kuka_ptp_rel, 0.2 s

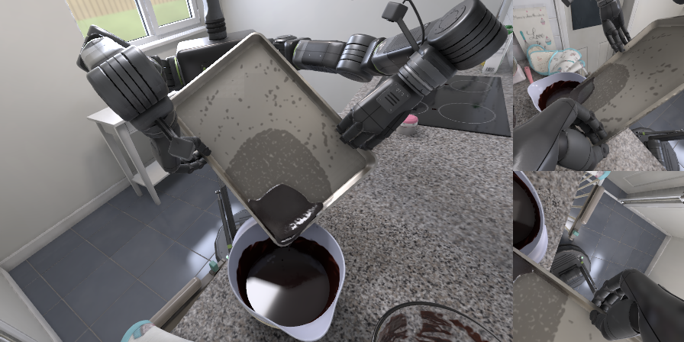R joints 117 8 -131 40 -30 115 -88, 494 -101 269, -60 60 -53, -3 -68 -74, 0, tips 16 44 122, 21 61 125, 4 56 125, -14 54 121, -27 56 109. L joints 94 21 -56 32 105 -116 -25, 527 195 270, -62 -9 -78, -41 89 22, 3, tips 16 -37 124, 22 -55 123, 5 -55 124, -12 -55 121, -28 -57 109. Torso joints 342. Camera 951 -54 543, -79 9 -61, 21 97 -13

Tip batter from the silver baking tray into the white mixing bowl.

L: GRIP(0.0)
